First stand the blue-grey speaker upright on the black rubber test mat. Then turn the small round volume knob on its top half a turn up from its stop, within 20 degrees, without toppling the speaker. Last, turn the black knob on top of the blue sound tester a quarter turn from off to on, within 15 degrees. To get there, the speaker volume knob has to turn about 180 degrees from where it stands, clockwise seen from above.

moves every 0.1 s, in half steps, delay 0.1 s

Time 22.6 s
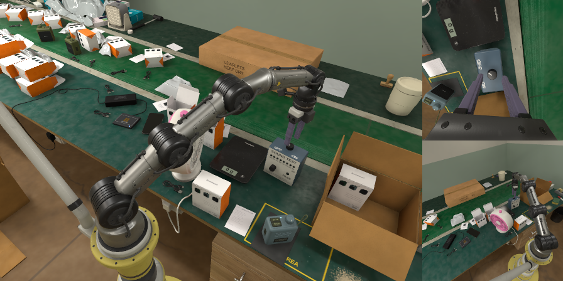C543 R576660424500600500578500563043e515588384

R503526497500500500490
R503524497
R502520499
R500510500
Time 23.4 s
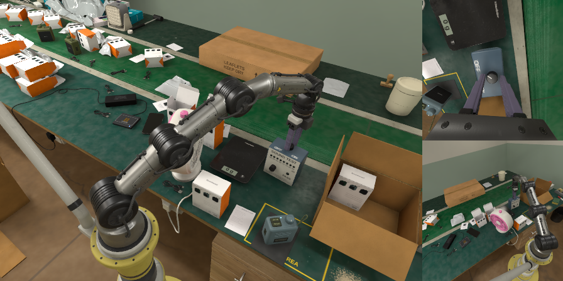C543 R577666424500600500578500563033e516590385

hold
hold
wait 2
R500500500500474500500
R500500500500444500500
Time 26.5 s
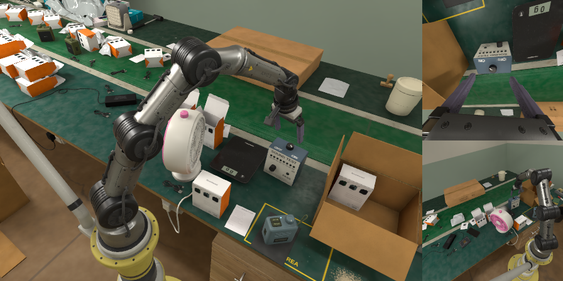C543 R569647419536590524436506577080e490557367

R490492494506500492500
R497496497501500498500
R500500500
hold
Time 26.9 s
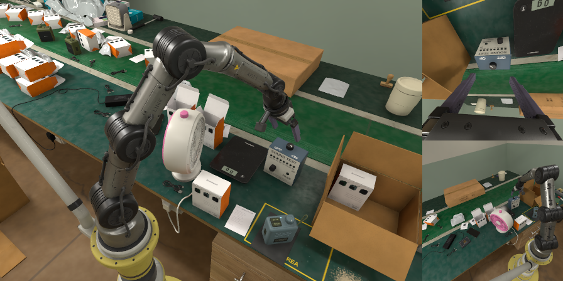C543 R567645418542587528436506577080e488555366

hold
hold
hold
hold
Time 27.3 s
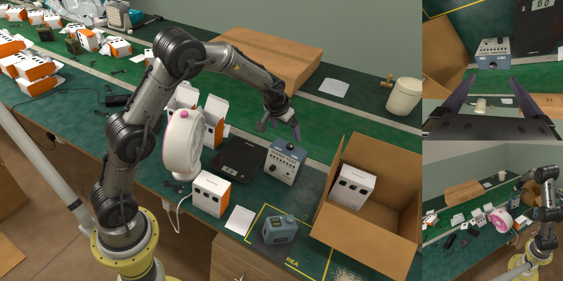C543 R567645418542587527436506577080e488555366

hold
hold
hold
hold
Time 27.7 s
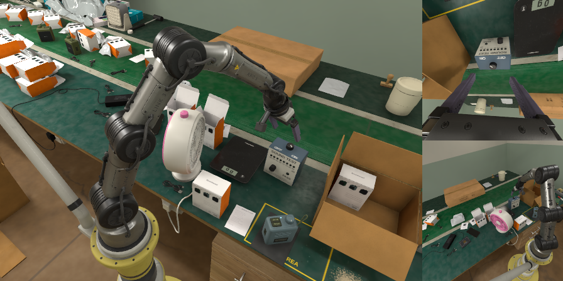C543 R567645418542587527436506577080e488555366

done
